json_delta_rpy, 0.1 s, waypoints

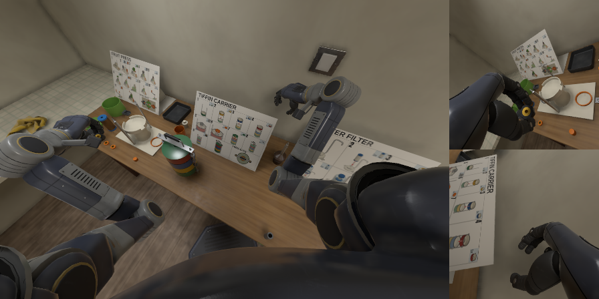R 525 -356 313, 29 -16 -95, 89 42 20, 43, tips 15 18 124, 24 76 126, 6 76 125, -10 40 66, -21 39 60. L 502 349 332, 32 11 -94, -95 2 -32, 20, tips 15 -28 124, 24 -64 125, 6 -64 125, -10 -43 56, -22 -41 51. Base. Camera 102 -14 744, 52 -11 -84, -21 -98 0

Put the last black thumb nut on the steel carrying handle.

{"right": {"position": {"x": 11.2, "y": -4.8, "z": -11.2}, "rotation": {"roll": -5.1, "pitch": 3.4, "yaw": 11.4}, "grip": 0.44, "thumb": {"thumb_x": -0.1, "thumb_y": 0.2, "thumb_z": 0.0}, "index": {"index_x": 0.0, "index_y": -0.1, "index_z": 0.0}, "middle": {"middle_x": 0.0, "middle_y": -0.1, "middle_z": 0.0}, "ring": {"ring_x": -0.1, "ring_y": 0.0, "ring_z": -0.3}, "little": {"little_x": 0.2, "little_y": 0.0, "little_z": 0.1}}, "left": {"rotation": {"roll": -0.1, "pitch": 0.6, "yaw": 0.1}, "grip": 0.06, "thumb": {"thumb_x": 1.4, "thumb_y": -10.6, "thumb_z": -2.1}, "index": {"index_x": -1.2, "index_y": 6.3, "index_z": -1.9}, "middle": {"middle_x": 0.0, "middle_y": 3.8, "middle_z": -1.2}, "ring": {"ring_x": -0.2, "ring_y": 0.6, "ring_z": 0.2}, "little": {"little_x": 0.7, "little_y": 0.9, "little_z": 0.9}}, "base": {"forward": 0.5, "left": 0.5, "turn_left": 0.0}}
